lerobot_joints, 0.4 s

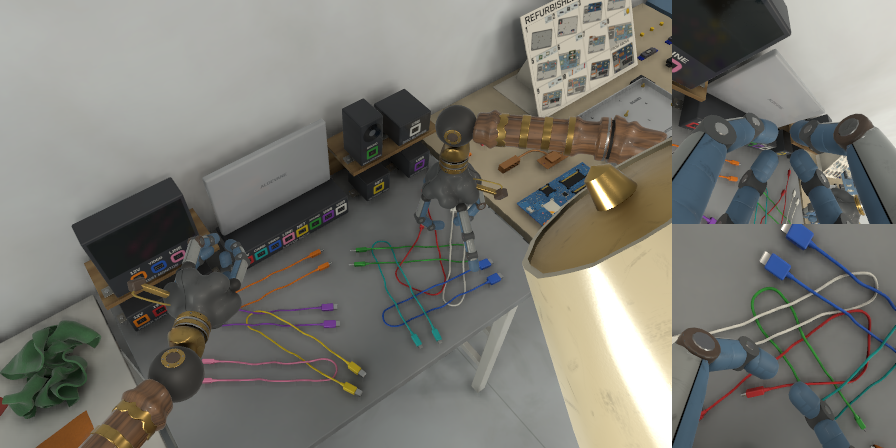R joints 60 79 -98 97 85 -87 -32, 650 -362 92, -13 5 -99, 34 94 0, 22, tips 0 -21 163, 146 0 157, 0 21 162, -146 0 157. L joints 66 87 -110 124 -12 -24 -67, 750 140 297, 78 -58 -25, 38 11 92, 24, tips 0 22 179, 22 0 179, 0 -22 179, -22 0 179. Torso joints 345. Base. Camera 88 262 1184, 52 -30 -80, -55 -83 -5
{"right_j1.pos": 59.6, "right_j2.pos": 79.1, "right_j3.pos": -98.2, "right_j4.pos": 96.6, "right_j5.pos": 84.8, "right_j6.pos": -87.5, "right_j7.pos": -32.3, "right_grip.pos": 11, "right_thumb_x.pos": 0.0, "right_thumb_y.pos": -20.7, "right_thumb_z.pos": 162.8, "right_index_x.pos": 146.0, "right_index_y.pos": 0.0, "right_index_z.pos": 157.2, "right_middle_x.pos": 0.0, "right_middle_y.pos": 20.6, "right_middle_z.pos": 162.5, "right_ring_x.pos": -145.7, "right_ring_y.pos": 0.0, "right_ring_z.pos": 157.3, "left_j1.pos": 65.6, "left_j2.pos": 87.1, "left_j3.pos": -110.2, "left_j4.pos": 124.3, "left_j5.pos": -12.4, "left_j6.pos": -23.5, "left_j7.pos": -67.2, "left_grip.pos": 13, "left_thumb_x.pos": 0.0, "left_thumb_y.pos": 22.1, "left_thumb_z.pos": 179.3, "left_index_x.pos": 22.1, "left_index_y.pos": 0.3, "left_index_z.pos": 179.1, "left_middle_x.pos": 0.0, "left_middle_y.pos": -21.9, "left_middle_z.pos": 178.8, "left_ring_x.pos": -22.1, "left_ring_y.pos": 0.3, "left_ring_z.pos": 179.2, "t1.pos": 344.7, "forward.pos": 0.0, "left.pos": 0.0, "turn_left.pos": 0.0}

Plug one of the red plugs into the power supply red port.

{"right_j1.pos": 56.7, "right_j2.pos": 79.1, "right_j3.pos": -96.5, "right_j4.pos": 92.1, "right_j5.pos": 82.4, "right_j6.pos": -84.6, "right_j7.pos": -10.2, "right_grip.pos": 11, "right_thumb_x.pos": 0.0, "right_thumb_y.pos": -20.6, "right_thumb_z.pos": 162.8, "right_index_x.pos": 146.3, "right_index_y.pos": 0.0, "right_index_z.pos": 157.0, "right_middle_x.pos": 0.0, "right_middle_y.pos": 20.4, "right_middle_z.pos": 162.5, "right_ring_x.pos": -145.8, "right_ring_y.pos": 0.0, "right_ring_z.pos": 157.2, "left_j1.pos": 65.6, "left_j2.pos": 87.1, "left_j3.pos": -110.2, "left_j4.pos": 124.3, "left_j5.pos": -12.4, "left_j6.pos": -23.5, "left_j7.pos": -67.2, "left_grip.pos": 13, "left_thumb_x.pos": 0.0, "left_thumb_y.pos": 22.0, "left_thumb_z.pos": 179.3, "left_index_x.pos": 22.4, "left_index_y.pos": 0.3, "left_index_z.pos": 179.3, "left_middle_x.pos": 0.0, "left_middle_y.pos": -22.2, "left_middle_z.pos": 178.9, "left_ring_x.pos": -22.5, "left_ring_y.pos": 0.3, "left_ring_z.pos": 179.3, "t1.pos": 344.7, "forward.pos": 0.0, "left.pos": 0.0, "turn_left.pos": 0.0}
